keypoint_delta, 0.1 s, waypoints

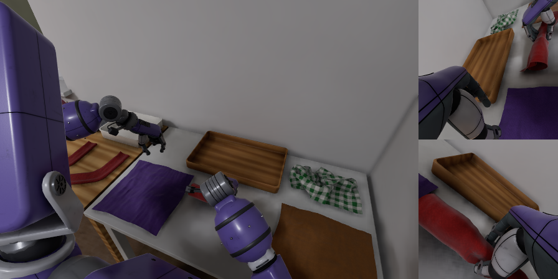R 31 634 468, 1 100 1, 35 -2 94, 15, tips 18 24 125, 21 58 125, 4 51 128, -13 49 122. L -224 536 631, 0 100 0, -96 0 -27, 21, tips 15 -21 124, 15 -72 125, 6 -44 74, -10 -40 66. Base. Camera 1468, -2 61 79, 100 3 0

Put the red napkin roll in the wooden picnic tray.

R500493501504499513495500486t498518496i499493497m501491496r500499500 L500500500504500501496500498t500500500i500500500m500500500r500500500 B500500500
